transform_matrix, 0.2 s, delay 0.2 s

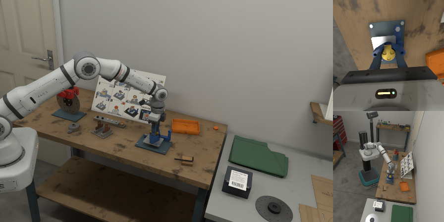R 734 119 84, 0 0 -100, 58 82 0, 39. Base. Camera 379 -1023 852, 29 83 -47, 95 -28 10
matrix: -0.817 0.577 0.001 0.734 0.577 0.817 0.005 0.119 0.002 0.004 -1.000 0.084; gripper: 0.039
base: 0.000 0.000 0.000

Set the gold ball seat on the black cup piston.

gripper: 0.054
